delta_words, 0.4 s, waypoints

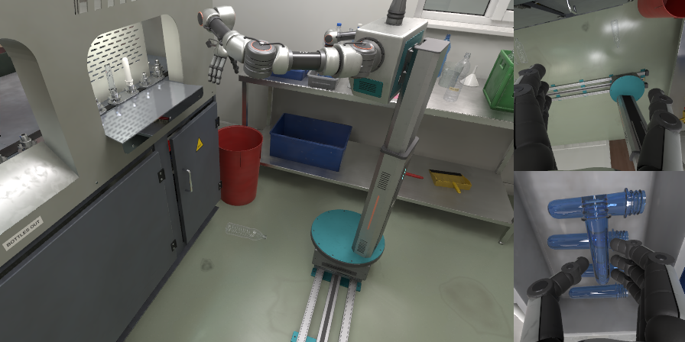R 481 757 2170, 0 100 -1, -93 0 36, 28, tips 0 -23 144, 23 22 147, 0 22 147, -23 22 147. L -120 516 1403, 0 100 0, 59 0 81, 126, tips 0 76 145, 23 -74 147, 0 -74 147, -23 -74 147. Base. Camera 1712, 2 59 81, 100 -3 0

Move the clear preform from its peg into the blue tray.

R up 13 away 1 open 9t500494501i500506500m500505500r500506500 L right 0 B500500500
